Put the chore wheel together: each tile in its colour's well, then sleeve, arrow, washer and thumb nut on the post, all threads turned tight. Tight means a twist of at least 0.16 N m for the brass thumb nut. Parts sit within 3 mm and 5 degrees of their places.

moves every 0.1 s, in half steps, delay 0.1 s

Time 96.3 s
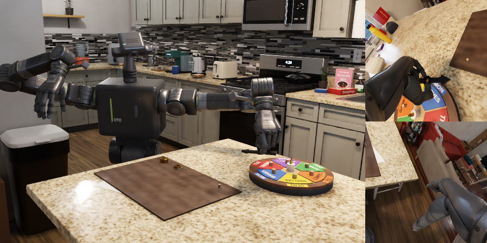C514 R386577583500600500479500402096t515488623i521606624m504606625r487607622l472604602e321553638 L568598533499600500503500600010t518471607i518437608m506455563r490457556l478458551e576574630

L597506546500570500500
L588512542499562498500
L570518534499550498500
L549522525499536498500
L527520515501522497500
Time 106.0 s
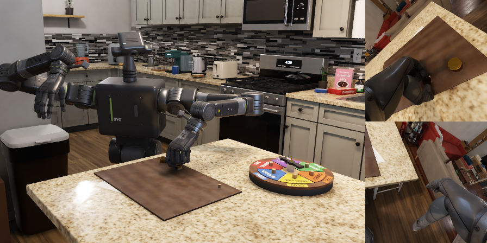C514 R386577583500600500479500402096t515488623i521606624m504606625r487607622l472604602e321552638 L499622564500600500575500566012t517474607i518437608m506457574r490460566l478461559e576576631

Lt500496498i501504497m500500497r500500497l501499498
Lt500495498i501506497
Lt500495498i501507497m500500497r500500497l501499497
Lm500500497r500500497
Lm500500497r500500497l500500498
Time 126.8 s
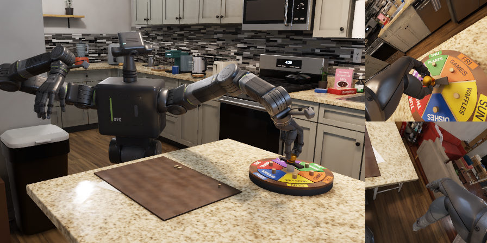C514 R386577583500600500479500402096t515488623i521606624m504606625r487607622l472604602e321552638 L595603545500600500431500428025t515473624i523433625m507432625r490457556l478458551e551547600

hold
L499496503500540500500t502485496i499508498m500507497
L499496503500580500500t502484496
L500496504500610500500
L500496504500616500500
L498498505500620500500e570516619
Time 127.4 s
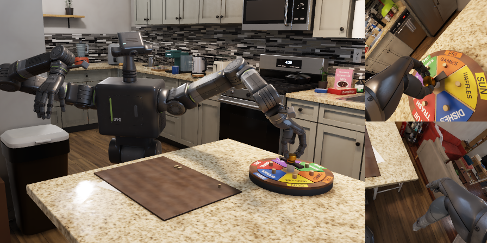C514 R386577583500600500479500402096t515488623i521606624m504606625r487607622l472604602e321552638 L595603545500600500404500474025t516473624i523433625m507433624r490457556l478458551e558543613

L497498504500620500500e551510611
L497498504500616500500e540514599
L498498505500614500500t499483495
L500498504500608500500
L500498504500604500500
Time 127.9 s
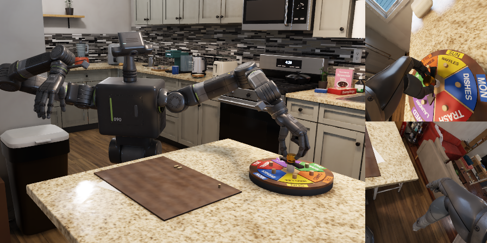C514 R386577583500600500479500402096t515488623i521606624m504606625r487607622l472604602e321552638 L595603545500600500419500559025t517473624i523433625m507433624r490457556l478458551e571547639

L500498504500596500500t498485496
L502498503500594500500
L502498503501594502500e516574484
L502498503500582500500t499490498i500506499m500505499
L499498503500548500500t500498500i500501500m500501500
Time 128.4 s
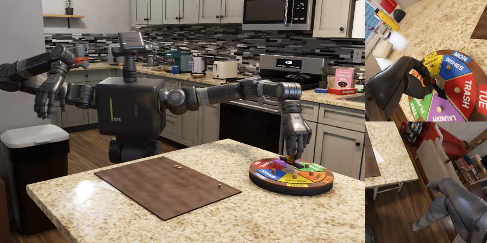C514 R386577583500600500479500402096t515488623i521606624m504606625r487607622l472604602e321553638 L595603545500600500491500600025t516472624i523432625m507432624r490457556l478458551e577562645

L499498503500512500500t500501500i500499500m500499500
L499498503502484499500i499498500m500498500
L499498503502466499500t500501500i500498500m500498500
L499498503500440500500t500502500i500498500m500498500
L498498501500418500500t500503500i500497500m500497500
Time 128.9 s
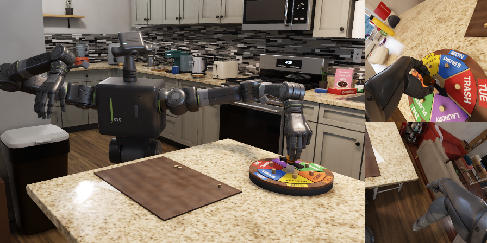C514 R386577583500600500479500402096t515488623i521606624m504606625r487607622l472604602e321553638 L595603545500600501496499600030t516474625i523429625m507429625r490457556l478458551e577564644

L496498500499406498500m500499500e489452504
L495496498499402498500t500502500i500499500m500501500
L496496497497402499500t500503500i500501500m500501500r500501502l500501501
L499496498498402501500t499502500r500502506l501502505e487486448
L499498498498406501500i501500500m500499501r500501504l501502504
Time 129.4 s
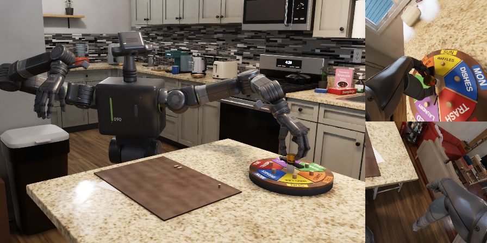C514 R386577583500600500479500402096t515488623i521606624m504606625r487607622l472604602e321552638 L595603545500600500426500567035t516478625i523427625m507428625r490458557l478459551e575555643

L499498498500408500500r500503504l501501506e479490429
L500498500499410498500r500502504
L500498500499408498500t500498500i500501500m499502500r500501505l500501504
L497496499500400500500t500494500i500505500m499506500
L497496499500388500500i500505500r500499502
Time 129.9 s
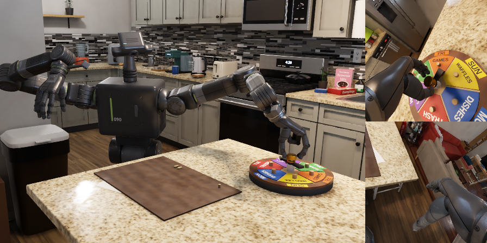C514 R386577583500600500479500402096t515488623i521606624m504606625r487607622l472604602e321552638 L595603545500600500400500495034t515478625i524428625m506429626r490461565l478461559e568549626

L496498497500392500500t500500499i500505500m500506500
L499500498499406498500t501501500i500505500m500506500
L498500501500436500500i500505500m500501499
Lt501494499i499502499m500504498r500500499
L497496504500522500500t501487497i499504498m500507497r500500497l501499498
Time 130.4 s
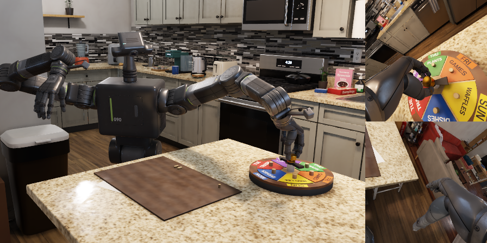C514 R386577583500600500479500402096t515488623i521606624m504606625r487607622l472604602e321552638 L595603545501600500429501430028t515477625i524435626m506433627r490460566l478461560e553549602

L497496504500568500500t501482495i499507497m500511496l501499497
L498496505500600500500i499508498r500500497
L498496505501614502500t499490498i499505499m500507497r500500497l501500498
L497496506501612502500t498487497i499506499m499508497r500500497l501500498
L496496505500600500500t498485496m499509497r500500497l500500498e572576595
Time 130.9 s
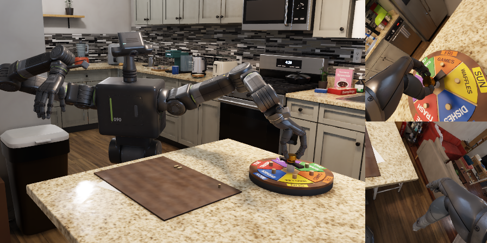C514 R386577583500600500479500402096t515488623i521606624m504606625r487607622l472604602e321553638 L595603545500600501401500486025t517474624i524435625m506434625r490460562l479460556e563547617

L497496504500586500500t498484496i499507498r500500497l500500498e565624574
L497496504500580500500t497485496l500500498e552676544
L497496502500576500500r500499497l500499498
L497498504499574498500l500499498
L497496504499574498500
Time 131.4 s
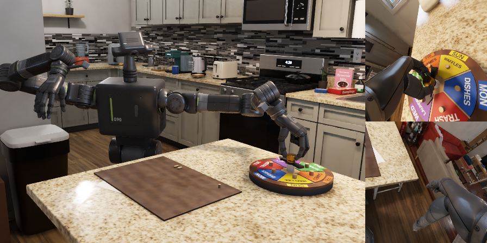C514 R386577583500600500479500402096t515488623i521606624m504606625r487607622l472604602e321553638 L595603545499600501413499549024t517473624i524434625m506434626r490460558l479460553e577577633

L498498505500588500500t496488497i499506498m500508497r500499499l500499499
L499496507500606500500t496489497l500499499
L501498506500618500500t497487496r499498499
L500498504500622500500
L502496503500588500500t499495499i500503500m500504499r500499500
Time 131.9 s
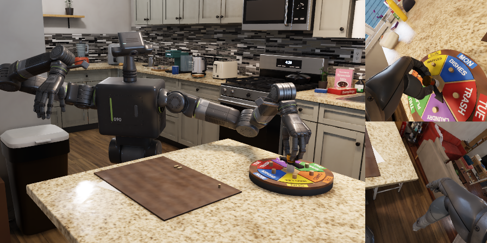C514 R386577583500600500479500402096t515488623i521606624m504606625r487607622l472604602e321553638 L595604545500600501483499599024t516473624i524434625m506433626r490458556l478458551e574597632

L502494503498538501500t500501500i500499500m500500501r501501500
L500496504500498500500t500501500i500499500m500499500
L498498505500476500500t499502500i500499500m500498500r500501500
L498498505500446500500t500502500i500499500m500498499
L499498503500410500500t500504500i499497499m500497499
